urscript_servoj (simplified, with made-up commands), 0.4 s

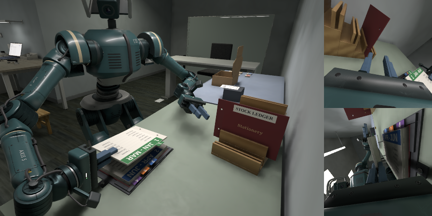R joints 39 49 -40 57 -38 104 -13, 444 -289 79, -21 97 -11, 2 -10 -99, 5. L joints 35 44 -63 120 -17 -41 -92, 516 75 106, 88 -44 -19, -37 -88 31, 31. Torso joints 325. Base. Camera 849 -502 410, -64 66 -39, 72 70 1
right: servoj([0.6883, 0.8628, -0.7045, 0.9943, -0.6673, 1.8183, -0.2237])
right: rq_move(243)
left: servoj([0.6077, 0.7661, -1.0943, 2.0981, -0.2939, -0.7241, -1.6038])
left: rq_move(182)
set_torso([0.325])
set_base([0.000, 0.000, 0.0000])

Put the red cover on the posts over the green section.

right: servoj([0.6877, 0.8627, -0.7034, 0.9944, -0.6643, 1.8191, -0.2236])
right: rq_move(255)
left: servoj([0.5744, 0.5175, -1.1292, 1.9874, -0.6716, -1.1205, -1.7134])
set_base([0.000, 0.000, -0.0001])
